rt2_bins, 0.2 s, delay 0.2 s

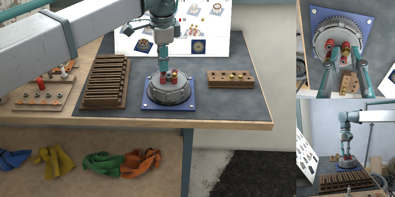R 678 -488 105, 0 0 -100, 98 21 0, 20. Base. Camera -12 -528 581, 74 10 -66, 9 -99 -5

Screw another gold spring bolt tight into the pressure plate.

0 128 128 128 128 128 128 255 128 128 128
